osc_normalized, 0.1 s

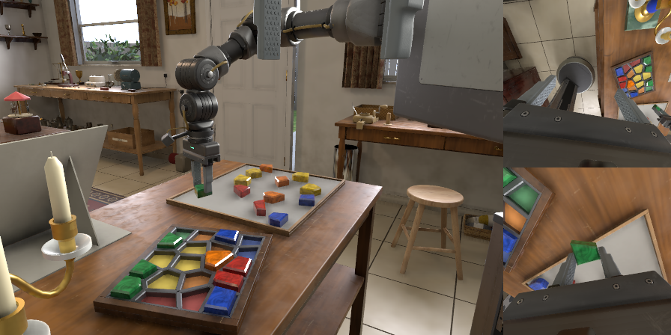R 475 -474 88, 0 0 -100, 48 -88 0, 43. L 401 148 418, 0 0 -100, 49 -87 0, 110. Base. Camera 506 419 406, -17 -94 -29, -98 18 0

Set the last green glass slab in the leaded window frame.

[0.061, 0.149, -0.017, -0.006, 0.007, 0.153, 0.40, 0.000, 0.000, 0.000, 0.000, 0.000, 0.000, -1.00, 0.000, 0.000, 0.000]
